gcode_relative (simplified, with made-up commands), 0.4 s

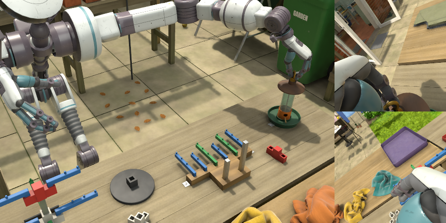R 670 -97 452, 19 84 -50, 84 -41 -36, 119, tips 21 -14 152, 30 130 154, 6 130 155. L 688 905 246, -2 0 -100, -76 -65 1, 3, tips 22 -45 153, 34 -71 155, 9 -66 153. Camera 1573 -246 1079, -68 40 -61, 51 86 0

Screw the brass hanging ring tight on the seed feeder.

T2 G91 G1 X2.4 Y-0.3 Z0.4 A-0.4 B0.0 C-31.1 S0.0
T2 M100 (thumb) 0.4 -3.1 -0.9
T2 M100 (index) -0.6 2.4 -0.8
T2 M100 (middle) -0.4 0.9 0.0
